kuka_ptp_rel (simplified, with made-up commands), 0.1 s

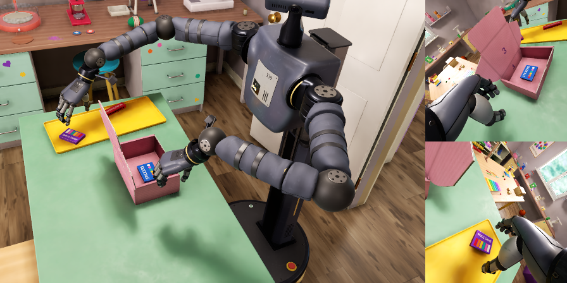R joints 82 50 -90 70 87 -44 -17, 688 -332 955, 11 -15 -98, 82 57 1, 88, tips 15 -5 124, 21 99 126, 3 99 125, -13 99 121, -27 96 107. L joints 90 61 -92 120 76 -52 34, 489 158 1024, -7 -12 -99, -85 53 0, 37, tips 15 -21 124, 21 -73 125, 4 -73 125, -13 -73 122, -28 -75 109. Torso joints 724. Base. Camera 780 917 1853, -36 -67 -64, -91 42 7

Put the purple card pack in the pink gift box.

R: PTP_REL {A1 -0.53, A2 -2.24, A3 1.09, A4 -4.88, A5 2.84, A6 -0.51, A7 -6.05}
L: PTP_REL {A1 0.12, A2 -0.02, A3 0.06, A4 0.01, A5 0.13, A6 -0.13, A7 0.00}
L: GRIP(36.3)
SET_torso({t1 -1.0})
